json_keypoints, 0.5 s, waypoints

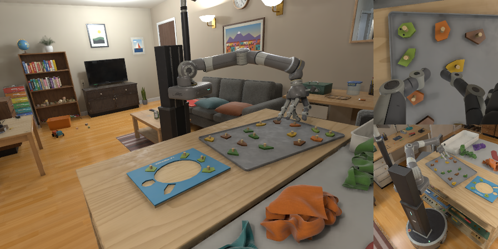R 772 81 92, 24 -18 -95, -48 -88 5, 19, tips 0 -23 176, 30 125 157, 0 20 178, -30 124 158. Base. Camera 1022 -1159 476, -62 72 -32, 77 63 -8
{"arm": {"points": [743.2, 103.1, 206.2, 781.8, 98.3, 91.0, 763.1, 63.8, 92.9], "thumb": [0.0, -22.7, 175.5], "index": [30.3, 124.9, 156.6], "middle": [0.0, 19.8, 178.0], "ring": [-30.3, 123.5, 158.1]}, "base": [0.0, 0.0, 0.000]}

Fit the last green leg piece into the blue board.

{"arm": {"points": [783.0, 174.2, 190.2, 826.2, 168.1, 76.6, 807.3, 133.1, 78.3], "thumb": [0.0, -22.6, 175.6], "index": [30.3, 124.1, 157.1], "middle": [0.0, 19.6, 177.7], "ring": [-30.3, 124.9, 157.2]}}
